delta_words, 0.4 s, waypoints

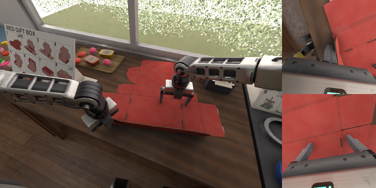R 158 485 367, 0 100 0, 99 0 -15, 110. L -133 461 233, 2 100 9, 70 -8 71, 0. Base. Head 8 50. Camera 500, 0 76 65, 100 0 0

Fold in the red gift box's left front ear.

R down 17 tipaway 0 open 1 L right 15 up 7 away 52 cw 17 tipleft 2 open 1 B500500500
